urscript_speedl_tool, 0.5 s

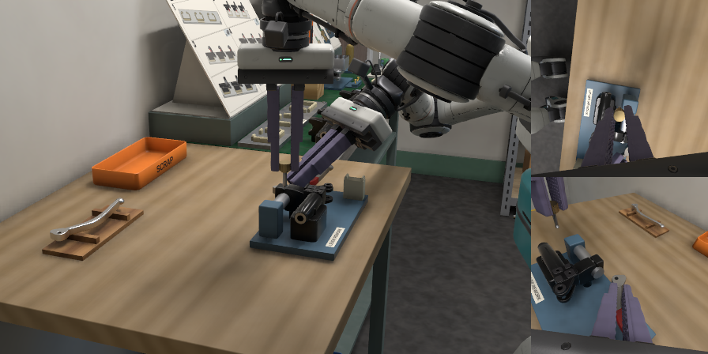R 52 401 1065, -72 60 -35, -44 0 90, 8. L 27 319 924, 0 100 0, -100 0 2, 16. Base. Camera 455, 0 35 94, 100 0 0

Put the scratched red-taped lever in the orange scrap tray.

speedl(in_tool([0.101, 0.165, 0.050, 0.06, 0.01, -0.06]), a=5) # right
rq_move(255) # right
speedl(in_tool([0.000, 0.000, 0.000, 0.00, 0.00, 0.00]), a=5) # left
rq_move(238) # left
set_base([0.000, 0.000, 0.000])
